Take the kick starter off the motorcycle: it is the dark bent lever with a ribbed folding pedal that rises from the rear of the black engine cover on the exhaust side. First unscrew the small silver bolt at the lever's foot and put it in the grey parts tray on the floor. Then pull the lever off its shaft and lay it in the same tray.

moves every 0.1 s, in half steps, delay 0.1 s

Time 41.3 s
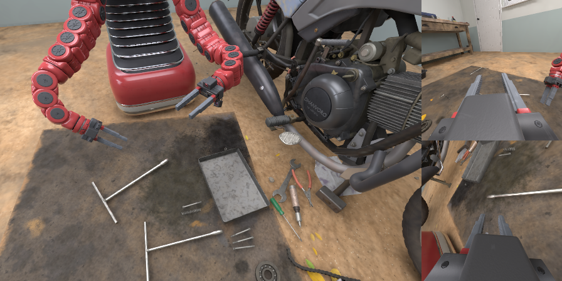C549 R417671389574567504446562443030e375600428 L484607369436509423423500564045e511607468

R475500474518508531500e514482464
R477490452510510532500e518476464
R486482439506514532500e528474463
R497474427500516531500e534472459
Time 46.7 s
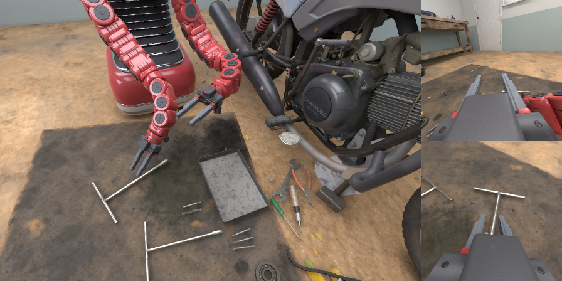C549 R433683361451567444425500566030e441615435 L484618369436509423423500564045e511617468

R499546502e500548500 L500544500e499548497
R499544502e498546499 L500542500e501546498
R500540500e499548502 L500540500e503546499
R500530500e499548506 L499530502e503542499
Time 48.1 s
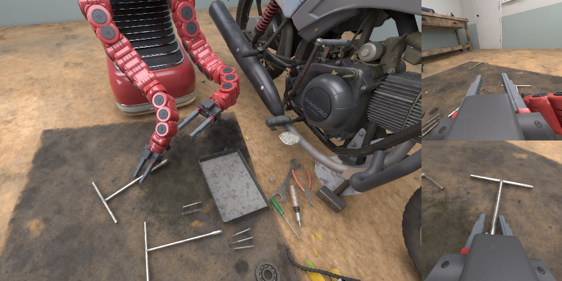C549 R433696361451567444425500566030e441628436 L484630369436509423423500564045e511629468

R495508504
R496508503
R498510504
R499512502
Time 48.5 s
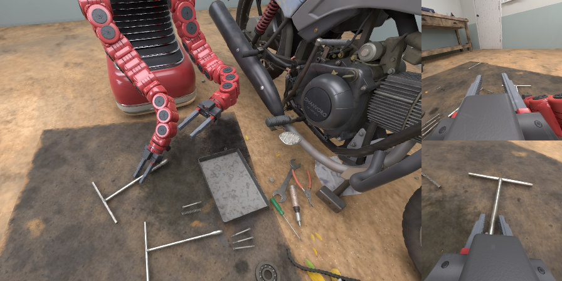C549 R432697362450567445426500567030e441629436 L484630369436509423423500564045e511629468

R500512500
R500510500
R500498500
hold
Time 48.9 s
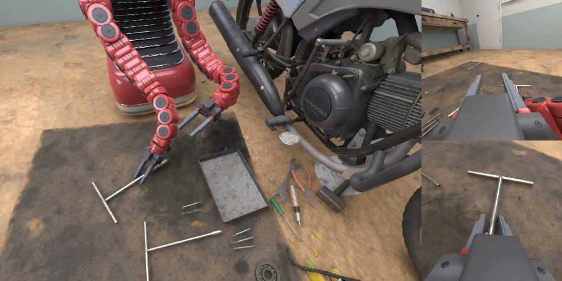C549 R432699362450566444426500567029e441628434 L484630369436509423423500564045e511629468

hold
R497498501
hold
hold
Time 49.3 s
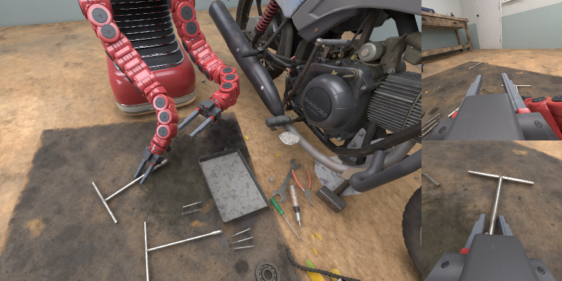C549 R432699362450567445425500567030e441629435 L484630369436509423423500564045e511629468

R498498499500500500470
hold
R500496500
hold
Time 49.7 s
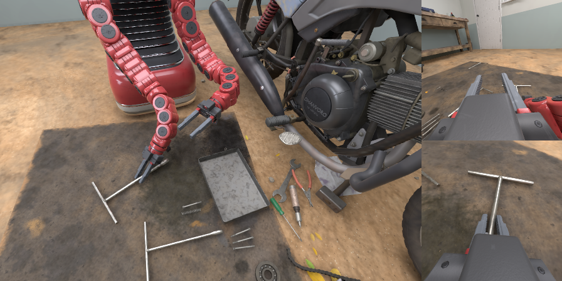C549 R432699362450567445426500567016e441628435 L484630369436509423423500564045e511629468

R503494499
R501488498498498499500
R505478494498498499500
R516468477496494495500
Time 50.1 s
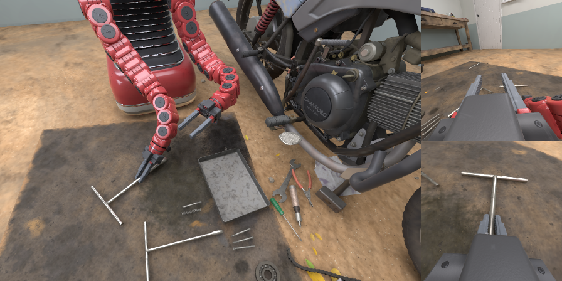C549 R432698362450567445426500567013e441628435 L484630369436509423423500564045e511629468

R532460460495490493500
R544454444491486491500
R552450434490484488500
R555448432488480485500
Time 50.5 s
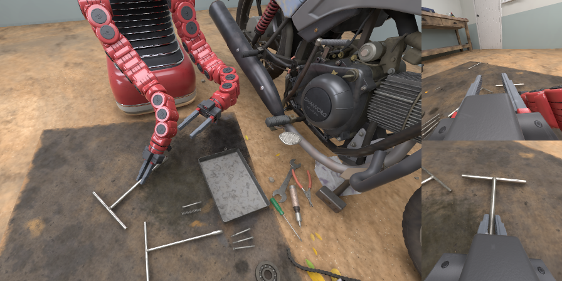C549 R438692354458569441422505562013e441625432 L484630369436509423423500564045e511629468

R555450432488478480500
R556456434489476478500
R554460433491474478500
R552464439491472478500
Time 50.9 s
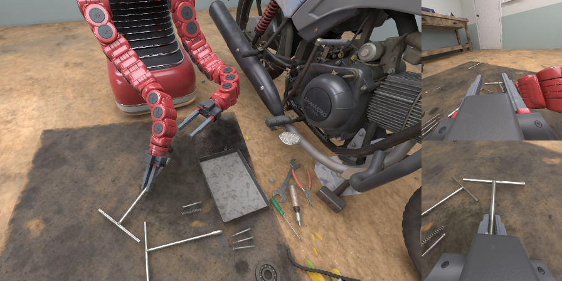C549 R449684341476569432415519550013e439622427 L484630369436509423423500564045e511629468

R545466442492472476500
R536470451493476478500
R530472459494478481500
R521478472496486487500
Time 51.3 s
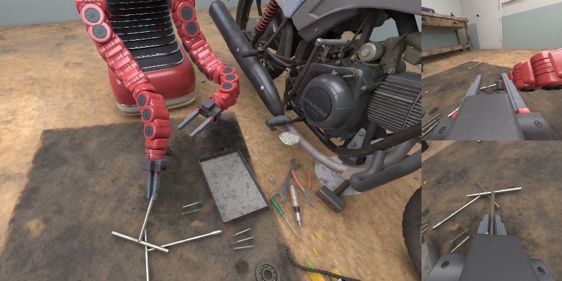C549 R456680332495569428412532536013e434620423 L484630369436509423423500564045e511629468

R512484486497492492500
hold
R505490498497498496500
hold
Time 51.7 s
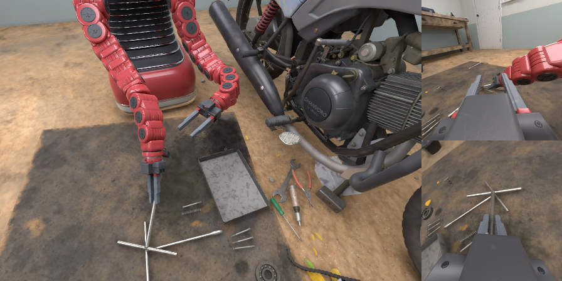C549 R459677328505568427412538530013e431618420 L484630369436509423423500564045e511629468

R500494500496500500500
hold
hold
hold
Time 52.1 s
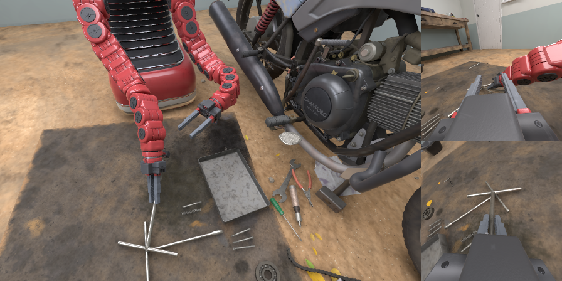C549 R459677328505568426412538529013e431619420 L484630369436509423423500564045e511629468

R503490499495498497500
R507486495493496496500
R516478490488492492500
R522474487485490490500
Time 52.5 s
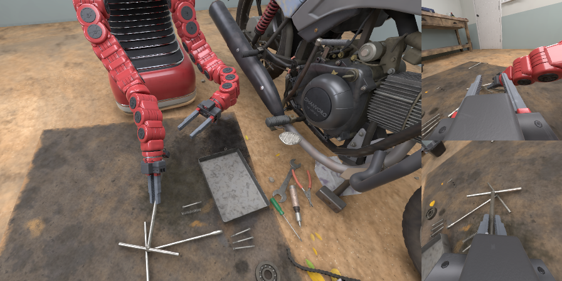C549 R460676327508566425413540527013e431619421 L484630369436509423423500564045e511629468

R528466481483484485500
R532464478484480483500e472494485
R524466479485480481500e460486477
R519472485488478480500e452488475
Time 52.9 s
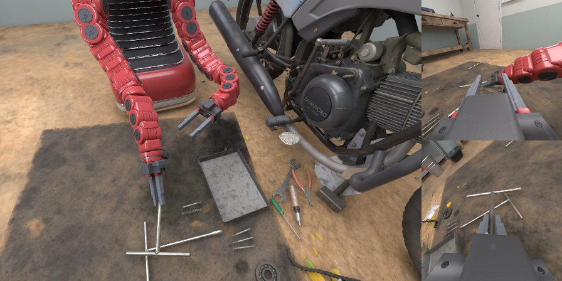C549 R465671323522557421415551513013e428620420 L484630369436509423423500564045e511629468

R513478493489478478500e445492476
R504482497491478478500e436488472
R497488505491478478500e427482467
R493486510493478478500e425476462
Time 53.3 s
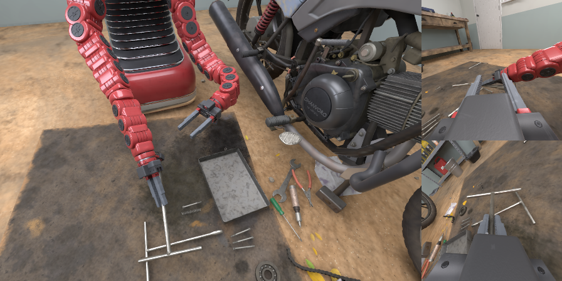C549 R468668322543547423423564496013e414616414 L484630369436509423423500564045e511629468

R491494518495478479500e431474460
R486492518495480479500e439474462
R475490514495484484500e447476464
R486492515499488488500e469478473
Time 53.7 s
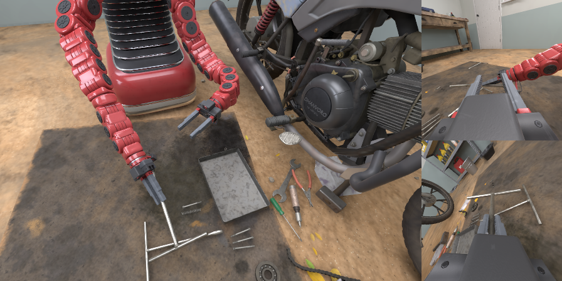C549 R466668325557539428432572485013e405613409 L484630369436509423423500564045e511629468

R491494513500492491500e481488484
R495494506499496493500e491494491
R498494504e497500496
Re500504500
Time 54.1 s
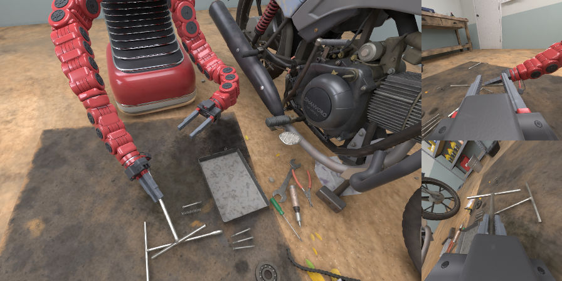C549 R465668327563537431436575482013e400609404 L484630369436509423423500564045e511629468

hold
hold
R499492502497498496500
hold
hold
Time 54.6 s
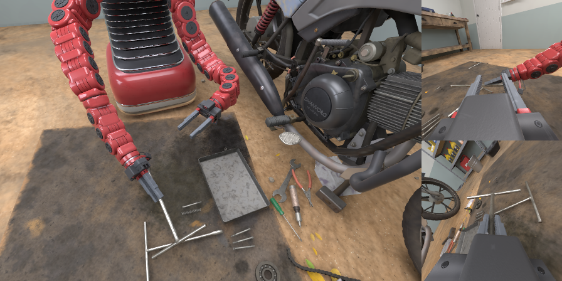C549 R464668327563536432437575482013e400608404 L484630369436509423423500564045e511629468

R500494500
hold
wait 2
Re506490492
R500496500e512486486
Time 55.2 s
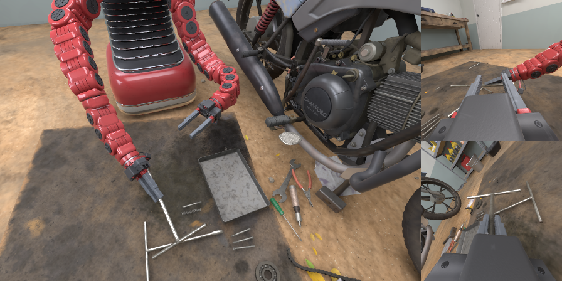C549 R464668327564537432437575482013e400608404 L484630369436509423423500564045e511629468

Re519480481
Re520482483
R501494503
R496496503
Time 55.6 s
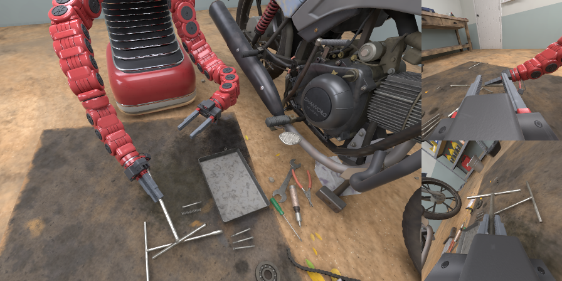C549 R465668327564536432437576481013e403605400 L484630369436509423423500564045e511629468

R495502509
R491508513496502498500
R488514514
R488518514
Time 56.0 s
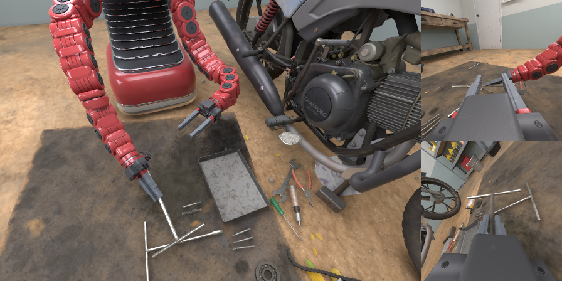C549 R464669328563536432437575482013e403604400 L484630369436509423423500564045e511629468

R491520513
R494520508
R496516503
R500510500
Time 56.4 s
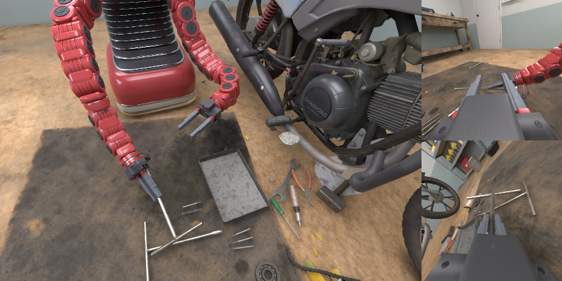C549 R462674330563536431437575482013e402608402 L484630369436509423423500564045e511629468

R504502502496502498500
R501498503
R503496504497506496500
R506494505499510497500
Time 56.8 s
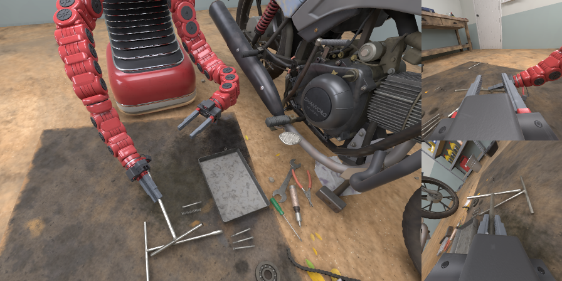C549 R462676331562535430437575482013e402612404 L484630369436509423423500564045e511629468

R512492508499514497500e522498514
R511492510499516497500e523500516
R514492512498516499500e529498517
R515492510499518497500e528504524
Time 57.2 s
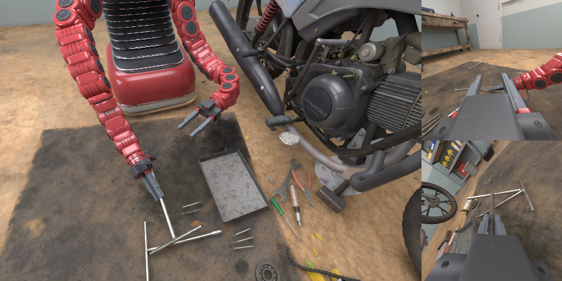C549 R464676332557535425436576487013e406612406 L484630369436509423423500564045e511629468

R516494513499518497500e534504522
R515494510499520497500e537506524
R515496510500520500500e544504520
R516494508500520500500e546502519
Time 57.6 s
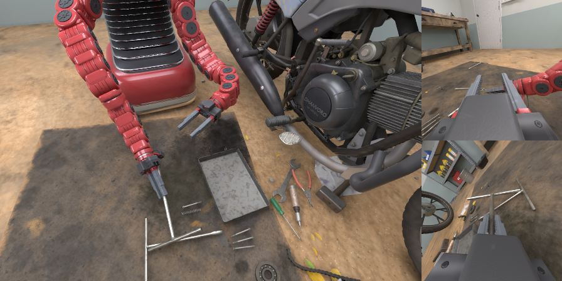C549 R466676333547535419435576495013e412612410 L484630369436509423423500564045e511629468

R514494507498518499500e542504519
R510494507499514497500e530504515
R504496505499508497500e518506509
R503496504
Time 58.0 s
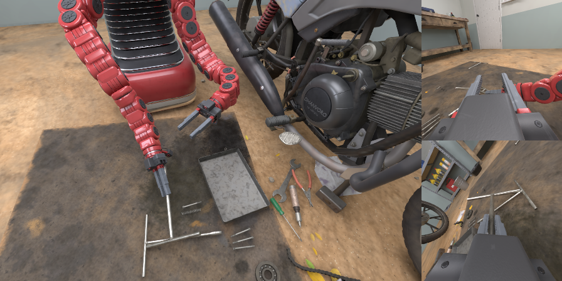C549 R469676335536536414435576504013e421612413 L484630369436509423423500564045e511629468

R501496503498502499500
hold
hold
hold
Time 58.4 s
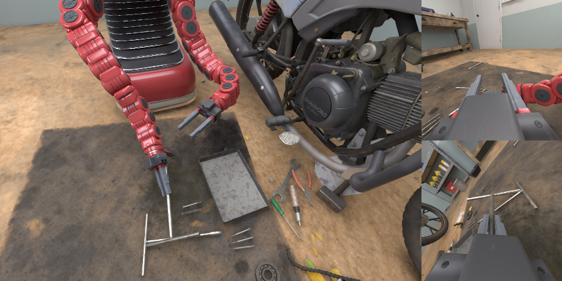C549 R469676335535535413435576504013e421612413 L484630369436509423423500564045e511629468

hold
hold
R501494498
hold
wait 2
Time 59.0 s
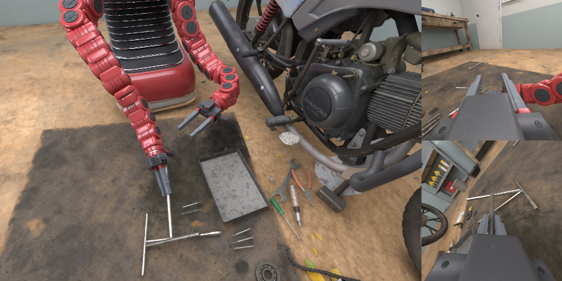C549 R469676335535536413435576505013e421612413 L484630369436509423423500564045e511629468

R502494501498502499500
R501494503498504499500
R502494505498508499500
R501494507498510499500
R502494510498514499500
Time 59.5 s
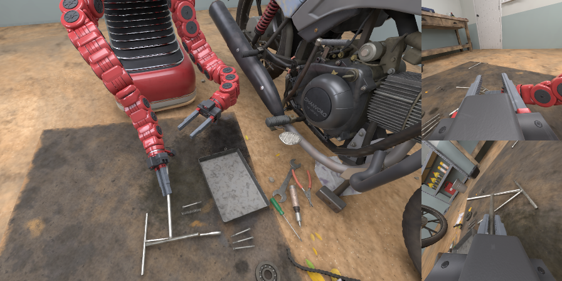C549 R469676335532535412435576507013e424612415 L484630369436509423423500564045e511629468

R501494512498516499500
R501494512498518499500
R501494512498516499500
R498494513498516499500
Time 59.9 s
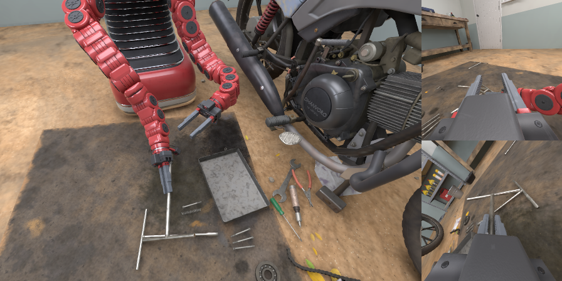C549 R469676337523536409436576513013e428612417 L484630369436509423423500564045e511629468

R496496516498516499500
R494496517498518499500
R494496517498518499500
R494496517498516499500
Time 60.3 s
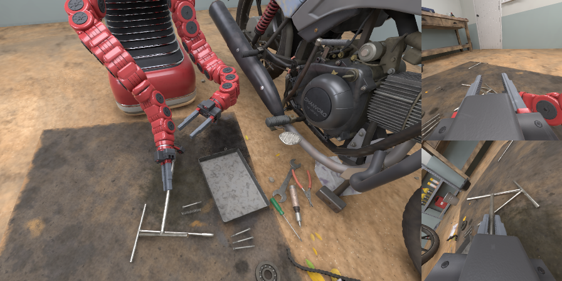C549 R469676340513535407438576520013e433612420 L484630369436509423423500564045e511629468

R491496518498516499500
R489494517499516497500
R487494516499518497500
R489494517498516499500
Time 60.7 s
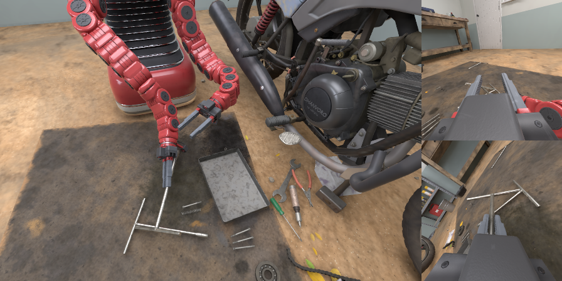C549 R467676343503536407441576527013e437613424 L484630369436509423423500564045e511629468

R488496519498516499500
R488496519498514499500
R486496518498514499500
R485496517500514500500
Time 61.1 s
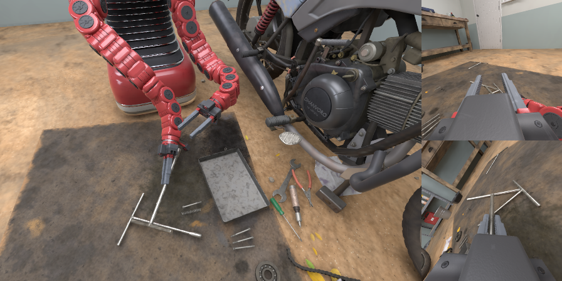C549 R464676346493535407445576533013e440615428 L484630369436509423423500564045e511629468

R487496516500512500500
R490494511500510500500
R493494505
R495494502497504501500
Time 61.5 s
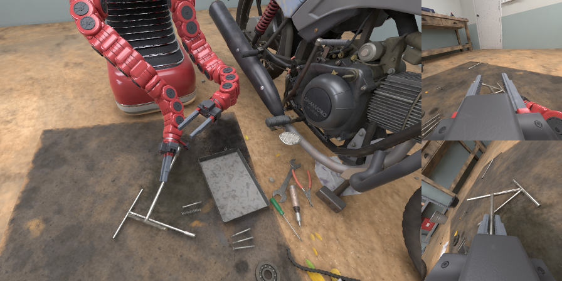C549 R463676348488536408446576537013e441615430 L484630369436509423423500564045e511629468

R497494501497504501500
hold
hold
hold
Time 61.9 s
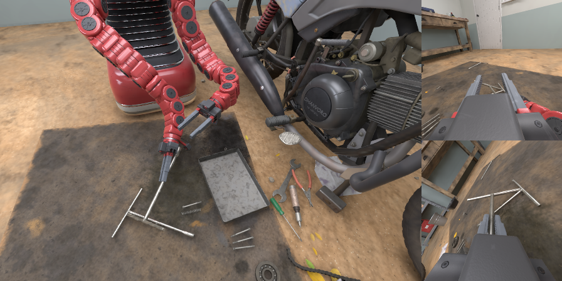C549 R462676348487536408447576537013e442616430 L484630369436509423423500564045e511629468

hold
R498494504
R495494509497504501500
R493494514497508501500
R489494521497510501500
R488496523499510502500
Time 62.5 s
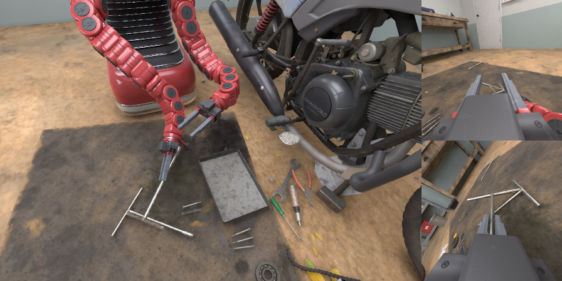C549 R462676349485536408447576538013e442616431 L484630369436509423423500564045e511629468

R490496524499508502500
R490498520500508500500
R493496514498506499500
R495496509
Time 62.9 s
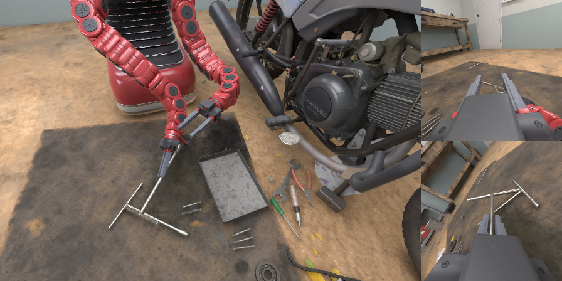C549 R460676354479535409449576541013e443617434 L484630369436509423423500564045e511629468

hold
hold
hold
R499492502 L500492500
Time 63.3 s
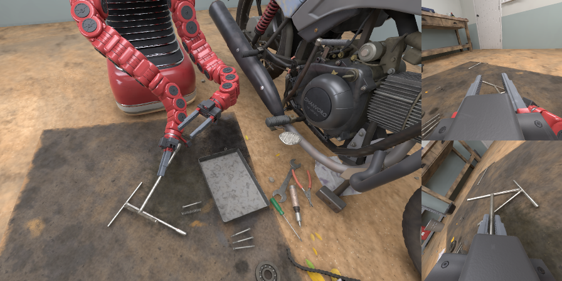C549 R460676354479535409449576541013e443617434 L484630369436509423423500564045e511629468

R499478502e500484500 L500480500e501484498
R500460500e500466500 L500462500e501468498
R500444500e500452500 L499448502e500456500
R500442500e500452500 L499446502e498452499
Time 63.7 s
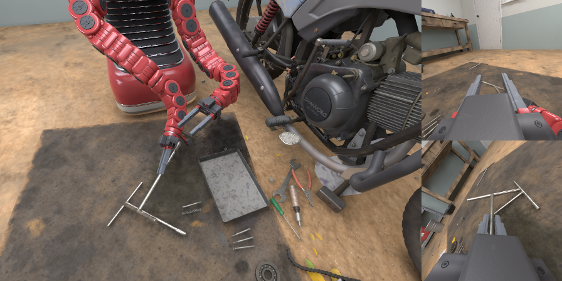C549 R460672354479536409450576542013e443613434 L484625369436509423423500564045e512627468

R500450500e500462504 L499454502e498454499
R500466500e501478507 L500470500e496468498
R500484500e501496507 Le496484498
Re502506505
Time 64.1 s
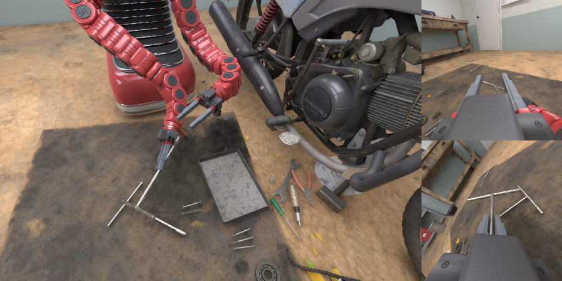C549 R460665354479536409450576542013e443605434 L484618369436509423423500564045e512618468

hold
hold
hold
R489494503498502504500
R476494508500504504500
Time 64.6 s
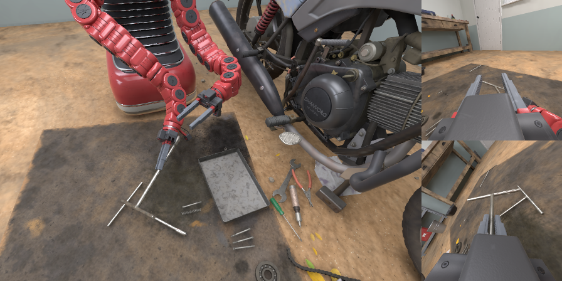C549 R459665354478536409450576542013e443605434 L484618369436509423423500564045e511618468

R454498515504510506500
R435500518505514507500
R421504523510516512500
R412510522512516515500
